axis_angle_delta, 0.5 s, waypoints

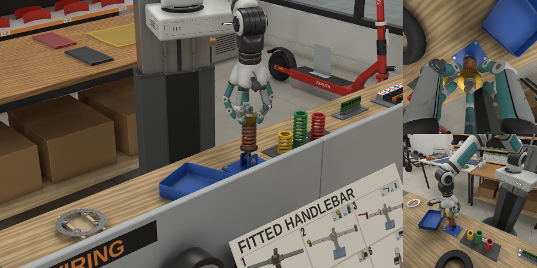R 699 0 164, 0 0 -100, -91 -41 0, 57, tips 0 -36 146, 35 -11 147, 22 30 146, -21 29 146, -35 -11 147. Camera 2231 -593 878, -87 26 -42, 30 95 -2

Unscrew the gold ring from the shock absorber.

position: 0.0 0.0 0.0; gripper: 4.4; thumb: 0.0 0.8 0.1; index: -0.8 0.3 0.0; middle: -0.5 -0.7 0.1; ring: 0.5 -0.6 0.1; little: 0.9 0.3 0.0
